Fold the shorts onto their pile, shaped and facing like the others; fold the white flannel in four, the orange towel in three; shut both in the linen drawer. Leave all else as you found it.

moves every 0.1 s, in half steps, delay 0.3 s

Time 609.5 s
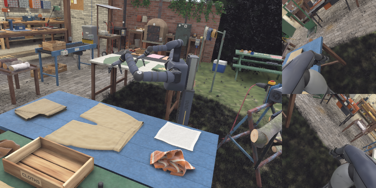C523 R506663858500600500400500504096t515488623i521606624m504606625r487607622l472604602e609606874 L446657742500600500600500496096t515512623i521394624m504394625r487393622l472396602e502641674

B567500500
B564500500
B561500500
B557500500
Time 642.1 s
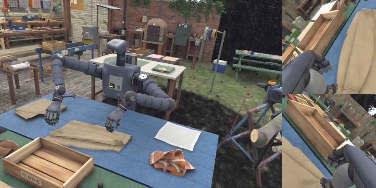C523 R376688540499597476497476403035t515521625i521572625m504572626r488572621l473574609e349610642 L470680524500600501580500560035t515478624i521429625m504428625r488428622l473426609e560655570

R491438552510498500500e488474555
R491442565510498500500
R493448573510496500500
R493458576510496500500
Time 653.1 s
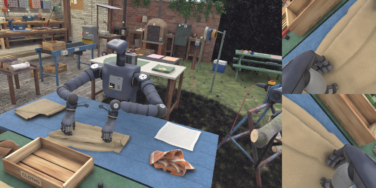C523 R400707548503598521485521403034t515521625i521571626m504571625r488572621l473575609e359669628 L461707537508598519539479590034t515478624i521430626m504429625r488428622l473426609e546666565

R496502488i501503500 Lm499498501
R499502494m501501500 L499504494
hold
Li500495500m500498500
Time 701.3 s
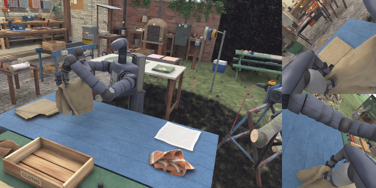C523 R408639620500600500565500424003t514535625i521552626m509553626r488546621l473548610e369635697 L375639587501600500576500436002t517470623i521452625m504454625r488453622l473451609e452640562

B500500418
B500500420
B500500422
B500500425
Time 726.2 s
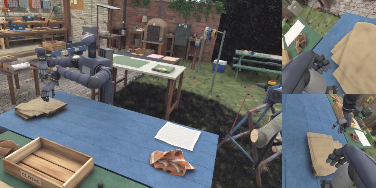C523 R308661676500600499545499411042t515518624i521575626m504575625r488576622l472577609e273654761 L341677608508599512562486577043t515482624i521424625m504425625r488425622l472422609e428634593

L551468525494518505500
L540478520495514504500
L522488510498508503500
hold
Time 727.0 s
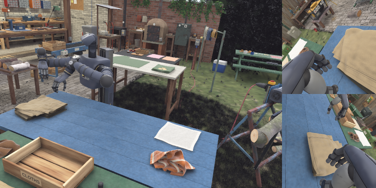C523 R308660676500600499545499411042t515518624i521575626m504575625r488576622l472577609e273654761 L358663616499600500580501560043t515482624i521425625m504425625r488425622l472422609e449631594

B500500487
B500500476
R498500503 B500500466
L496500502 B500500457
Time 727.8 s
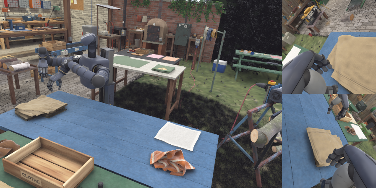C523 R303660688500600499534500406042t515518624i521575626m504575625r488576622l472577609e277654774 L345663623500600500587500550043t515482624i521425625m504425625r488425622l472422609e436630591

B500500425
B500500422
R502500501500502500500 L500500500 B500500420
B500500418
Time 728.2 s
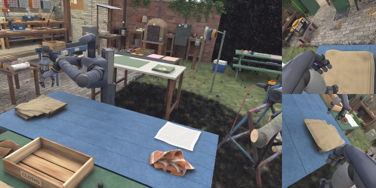C523 R297660707500600500518500402042t515518624i521575626m504575625r488576622l472577609e288654798 L329663635500600500594500534043t515482624i521425625m504425625r488425622l472422609e410631588

B500500418
B500500419
B500500422
B500500425
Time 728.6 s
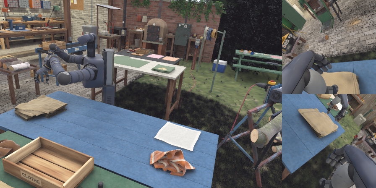C523 R296660737500600500490500401042t515518624i521575626m504575625r488576622l472577609e308654824 L307663659500600500600500507043t515482624i521425625m504425625r488425622l472422609e376631591

B500500430
B500500436
B500500443
B500500450
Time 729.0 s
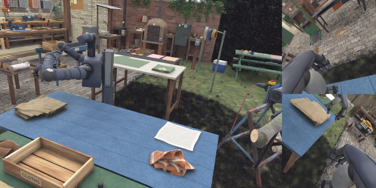C523 R302661762499600500467499406042t515518624i521575626m504575625r488576622l472577609e334654844 L294663684500600500599500484043t515482624i521425625m504425625r488425622l472422609e345631602

R500500497 B500500458
L500500497 B500500467
B500500477
B500500487
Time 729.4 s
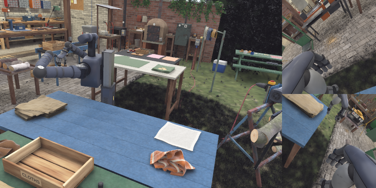C523 R308661778499600500453499412042t515518624i521575626m504575625r488576622l472577609e356654855 L289663702500600500595500470043t515482624i521425625m504425625r488425622l472422609e324631615

R500498497501498498500 L502500497500498500500
B497500499
R498500499500500500500 B491500500
B486500500
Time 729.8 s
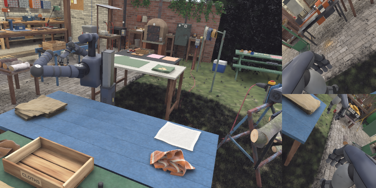C523 R312661785499600500447500415042t515518624i521575626m504575625r488576622l472577609e366654859 L287663711500600500593500462043t515482624i521425625m504425625r488425622l472422609e316631621

B481500501
L503498500 B476500501
B470500500
B465500500
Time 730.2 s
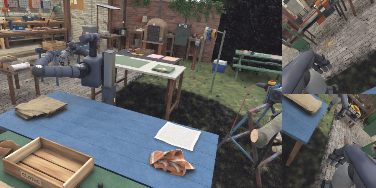C523 R315661784500600500447500415042t515518624i521575626m504575625r488576622l472577609e368654858 L290663710500600500593500463043t515482624i521425625m504425625r488425622l472422609e319631621

B461500500
B457500500
B452500500
B448500500
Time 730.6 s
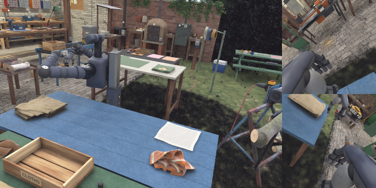C523 R329661781500600500447500415042t515518624i521575626m504575625r488576622l472577609e381654855 L305663707500600500593500463043t515482624i521425625m504425625r488425622l472422609e332631618

B444500500
B441500500
B438500501
B435500501
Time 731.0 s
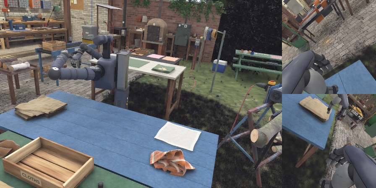C523 R350661777500600500447500415042t515518624i521575626m504575625r488576622l472577609e400654851 L325663702500600500593500463043t515482624i521425625m504425625r488425622l472422609e352631614

B432500500
B430500500
B429500500
B427500500
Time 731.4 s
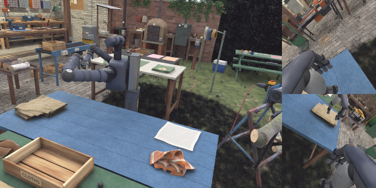C523 R377661771500600500447500415042t515518624i521575626m504575625r488576622l472577609e426654846 L352663697500600500593500463043t515482624i521425625m504425625r488425622l472422609e378631608

B426500500
B425500501
B425500501
B425500500
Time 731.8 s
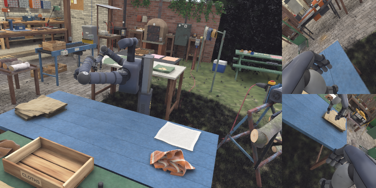C523 R403661765500600500447500415042t515518624i521575626m504575625r488576622l472577609e456654839 L379663691500600500593500463043t515482624i521425625m504425625r488425622l472422609e408631602

B425500500
B426500500
B428500500
B429500500
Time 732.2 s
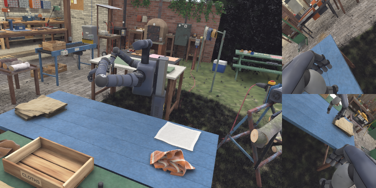C523 R435660759500600500447500415042t515518624i521575626m504575625r488576622l472577609e488654833 L411663684500600500593500463043t515482624i521425625m504425625r488425622l472422609e440631595

B431500501
B433500501
B436500500
B439500500
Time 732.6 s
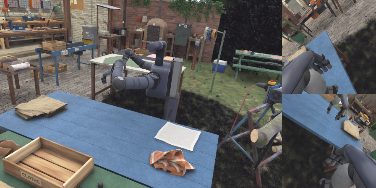C523 R470660751500600500447500415042t515518624i521575626m504575625r488576622l472577609e519654826 L445663677500600500593500463043t515482624i521425625m504425625r488425622l472422609e471631589

B442500500
B446500500
B450500500
B454500500
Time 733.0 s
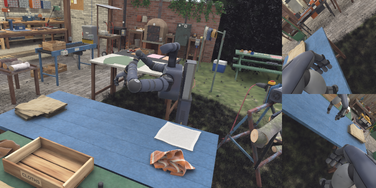C523 R497660746500600500448500415042t515518624i521575626m504575625r488576622l472577609e546654821 L472663671500600500593500463043t515482624i521425625m504425625r488425622l472422609e498631583

B458500500
B463500500
B468500500
B473500500
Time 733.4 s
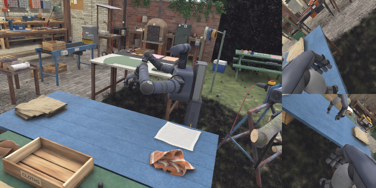C523 R515660742500600500448500415042t515518624i521575626m504575625r488576622l472577609e568654816 L491663667500600500593500463043t515482624i521425625m504425625r488425622l472422609e520631579

B478500501
B483500501
B488500500
B493500500
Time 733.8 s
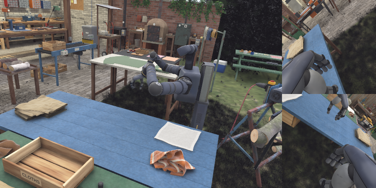C523 R530660739500600500448500415042t515518624i521575626m504575625r488576622l472577609e582654813 L506663664500600500593500464043t515482624i521425625m504425625r488425622l472422609e534631576

B498500501
B500500506
B500500513
B500500522
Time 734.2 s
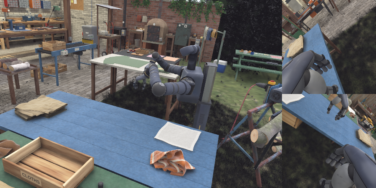C523 R535660738500600500448500415042t515518624i521575626m504575625r488576622l472577609e587654812 L511663663500600500593500464043t515482624i521425625m504425625r488425622l472422609e540631574

R502498497 L502498497 B500500530
B500500537
B500500543
R498500499 B500500550
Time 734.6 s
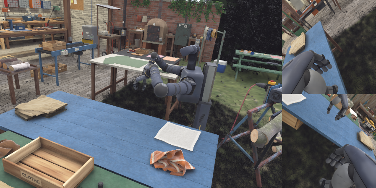C523 R532660733500600500452500412042t515518624i521575626m504575625r488576622l472577609e583654810 L511663658500600500595500468043t515482624i521425625m504425625r488425622l472422609e544631571

L501500498 B500500556
B500500561
R501500498 B500500566
R501500498 B500500571
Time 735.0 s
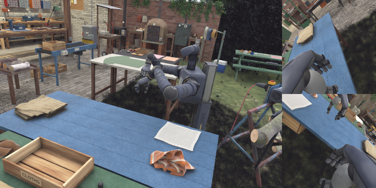C523 R525660719500600500464500407042t515518624i521575626m504575625r488576622l472577609e566654803 L516663642500600500598500481043t515482624i521425625m504425625r488425622l472422609e558631561

R501500498500498500500 B500500575
L501500498 B500500578
B500500581
B500500583
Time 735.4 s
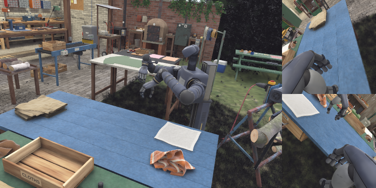C523 R520661697500600500484500401042t515518624i521575626m504575625r488576622l472577609e543654788 L526663619500600500600500502043t515482624i521425625m504425625r488425622l472422609e583631549

B500500584
B500500584
B500500584
B500500583
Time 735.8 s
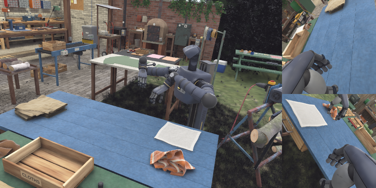C523 R519661670500600500509500400042t515518624i521575626m504575625r488576622l472577609e520654764 L544663595500600500597500526043t515482624i521425625m504425625r488425622l472422609e616631542

B500500582
B500500579
B500500576
B500500572
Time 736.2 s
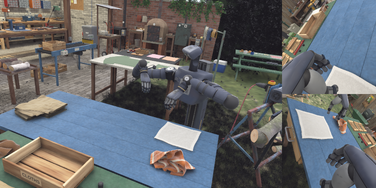C523 R524661646500600500531500405042t515518624i521575626m504575625r488576622l472577609e502654734 L565663579500600500589500546043t515482624i521425625m504425625r488425622l472422609e651631543

B500500568
B500500563
B500500557
B500500551
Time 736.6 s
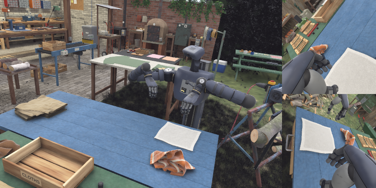C523 R536661620500600500554500416042t515518624i521575626m504575625r488576622l472577609e493654703 L592663565500600500574500567043t515482624i521425625m504425625r488425622l472422609e682631551

R499500502 B500500545
L497500500 B500500539
B500500531
R499500502 B500500524
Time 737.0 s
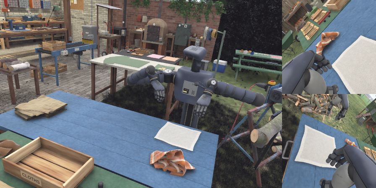C523 R548661605500600500567500426042t515518624i521575626m504575625r488576622l472577609e491654679 L612663561500600500562500579043t515482624i521425625m504425625r488425622l472422609e704631563

R499500502500502500500 B500500516
R498500503 L497498500 B500500509
hold
L499500502
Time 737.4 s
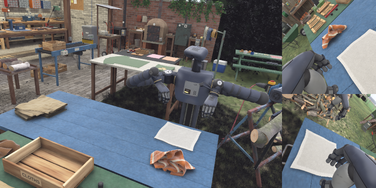C523 R555661598500600500573500432042t515518624i521575626m504575625r488576622l472577609e492654666 L623663560500600500554500584043t515482624i521425625m504425625r488425622l472422609e715631570

hold
hold
R501498498
hold
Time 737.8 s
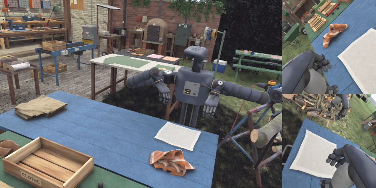C523 R555661598500600500574500432042t515518624i521575626m504575625r488576622l472577609e492654664 L623663560500600500554500584043t515482624i521425625m504425625r488425622l472422609e716631572

R500500500
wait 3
R501500496500506500500t500495500i500505500m500505500r500505500l500505500 L497500498t500505500i500495500m500495500r500495500l500495500
R501500488500514500500 L493500495
R501502484500520500500 L487504494t500504500
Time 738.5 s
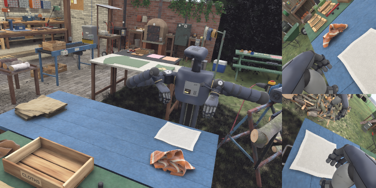C523 R555660598500600500574500432042t515518624i521575626m504575625r488576622l472577609e492654664 L623663560500600500554500584043t515482624i521425625m504425625r488425622l472422609e716631571

R502506480500524500500 L486506493
R502510477500528500500 L485510490
R502514477500532500500 L484512489
R502518477500534500500 L484516491
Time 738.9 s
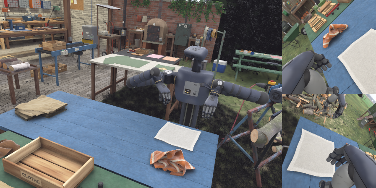C523 R555661596500600500569500427050t515514624i521579626m504580626r488580622l472582609e493653663 L622663559500600500554500584051t515486624i521420625m504421625r488420622l472418609e715631571

R503522478500534500500 L484520491
R502526480499532502500 L484524491
R502530480499532502500 L486526493
R503532482498534499500 L487528491
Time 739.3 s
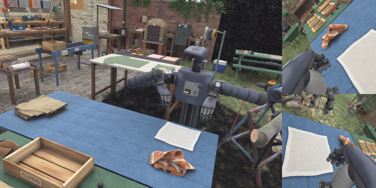C523 R555663591500600500551500414051t515514624i521580626m504580625r488581622l472582609e493653661 L619666557500600500554500584052t515486624i521420625m504420625r488420622l472418609e712632569

R503534482498534499500 L487530494
R501536484500532500500 L487532494
R501538484500532500500 L489536495
R502542487500534500500 L490538493
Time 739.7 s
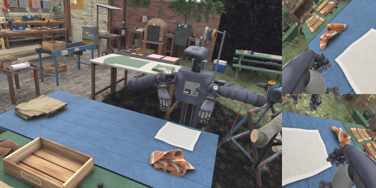C523 R556670586500600500525500403051t515514624i521580626m504580625r488581622l472582609e495655658 L615672555500600500554500584052t515486624i521420625m504420625r488420622l472418609e709634567

R502544487500534500500 L490540493
R504544488500532500500 L491540496e495514497
R502544490500532503500 L492542497e492512497
R501546491500532503500 L492542497
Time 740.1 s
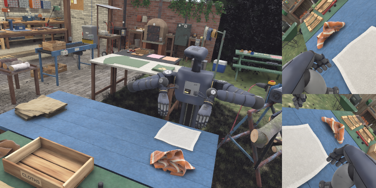C523 R556678583500600500500500400051t515514624i521580626m504580625r488581622l472582609e497659655 L613679553500600500554500584052t515486624i521420625m504420625r488420622l472418609e707638566

R503548492500532500500 L492544497
R502552494500524500500 L492548497
R502554494500514500500e507522500 L495554497
R501558496 L497556498
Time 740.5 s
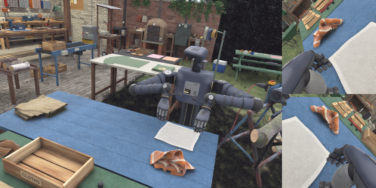C523 R557688580500600500476500403051t515514624i521580626m504580625r488581622l472582609e500664650 L611688552500600500554500584052t515486624i521420625m504420625r488420622l472418609e705642566

R502556497 L496558499
R501550498 L497550500
R501538498 L497538500
R500520500 L500520500
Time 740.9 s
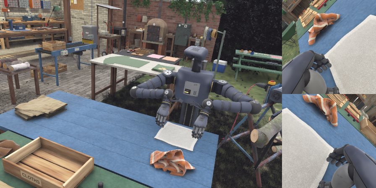C523 R557700579500600500464500407051t515514624i521580626m504580625r488581622l472582609e502670650 L610700552500600500554500584052t515486624i521420625m504420625r488420622l472418609e704647565

hold
hold
hold
R500500500 L500500500
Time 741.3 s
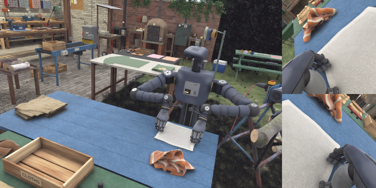C523 R557708579500600500464500407051t515514624i521580626m504580625r488581622l472582609e503674652 L609708552500600500554500584052t515486624i521420625m504420625r488420622l472418609e703652565

R500502500 L500502500
R500504500 L500506500
L500508500
R500504500 L500506500
L500506500
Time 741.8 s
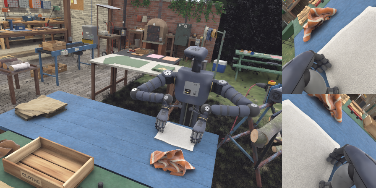C523 R557708579500600500464500407051t515514624i521580626m504580625r488581622l472582609e503674652 L609708552500600500554500584052t515486624i521420625m504420625r488420622l472418609e704652566

R500504500 L500508500
hold
R500504500 Lt501500500
hold
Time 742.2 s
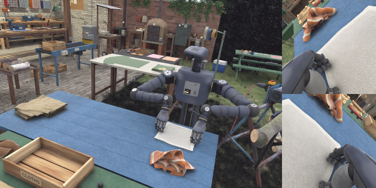C523 R557709579500600500464500407052t515514624i521580626m504580625r488581622l472582609e503674652 L609709552500600500554500584052t515487624i521420625m504420625r488420622l472418609e703653566

hold
Lm500499501
Ri500500499
Rt500505501i500496500m500496500r500496500l500495500 Lt501495500i500504500m500503500r500504500l500504500
R500504500t500506500i500495500m500495500r500495500l500494500 Li500505500m500505500r500505500
R500506500m500495500 Lr500505500l500505500
Rt500505500i500495500m500495500r500495500l500494500 Lt500495500i500505500m500505500r500506500l500505500
Rt500504500i500495500m500495500r500495500l500494500 Li500505500m500505500r500506500l500505500
Rt500504500i500495500m500495500r500495500l500494500 Lt500496500i500505500m500505500r500506500l500505500
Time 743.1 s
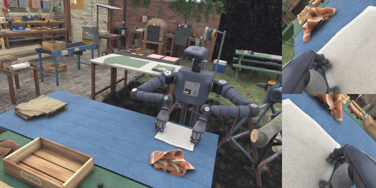C523 R557709579500600500464500407049t515515625i521579625m504579625r488579622l472580609e503674652 L609709552500600499554501584050t515486624i521421625m504421625r488422622l472420609e703653566

Rt500505500i500494500m500495500r500495500l500495500 Lt500496500i500505500m500505500r500506500l500505500
Rt500505500i500494500m500495500r500495500l500495500 Lt500495500i500505500m500505500r500506500l500505500
Rt500505500i500494500m500495500r500495500l501495500 Lt500495500i500505500m500505500r500506500l500505500
Rt500506500i500494500m500495500r500495500l501495500 Lt500495500i500505500m500505500r500506500l500505500
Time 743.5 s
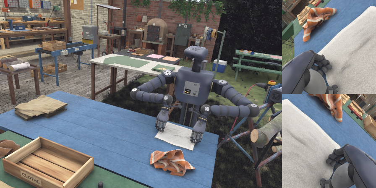C523 R558709579500600500464500407038t515520625i521573626m504572625r488572622l472571609e503674652 L609709552500600499554501584040t515482624i521427625m504428625r488430622l472426609e703653566

Rt500506500i500494500m500495500r500495500l500495500 Lt500495500i500505500m500505500r500506500l501506500
Rt500506499i500494499m500495500r500495500l500495500 Lt500494500i500505500m500505500r500506500l501506500
Rt500507499i500493499m500495500r500495500l500495500 Lt501494500i500505500m500505500r500506500l500506500
Rm500495500r500495500l500495500 Lt501494500i500506500m500505500r500506500l500505500
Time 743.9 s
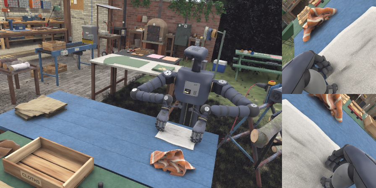C523 R558709579500600500464500407028t515524625i521567626m504567625r488566622l473565609e503674652 L609709552500600499554501584031t515479625i521432625m504433625r488437622l472432609e703653566

R498506499t500505500i500496500m500495500r500495500l500495500 Lt501493500i500506500m500505500r500506500l500505500
Rt500505500i500496500m500496500r500495500l500495500 Lt500493500i500506500m500505500r500506499l500506500
Rt500505500i500496500m500496500r500495500l500495500 Lt500492500i500506500m500506500r500506499l500506500
R500508500t500506500i500495500m500496500r500495500l500495500 Lt500492499i500507499m500506499r500505500l500506500
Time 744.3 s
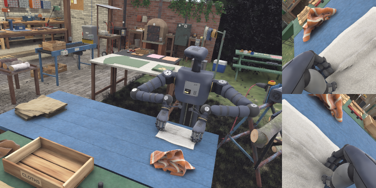C523 R558709579500600500464500407016t515529624i521560625m504561625r488560622l472559609e503674652 L609709552500600500554501584021t515474625i521437626m504439625r488444622l472440609e703653566

Rt500506500i500495500m500495500r500495500l500495500 Lt500491499i500508499m500506499l500506500
R498506499i500494500m500495500r500495500l501496500 Lt501491499i500508499m500506500r500502500
Rt500502499i500493499m500495500r500495500 Lt501496499m500505500
R498508499i500492498m500494499 Li499502499m500506500
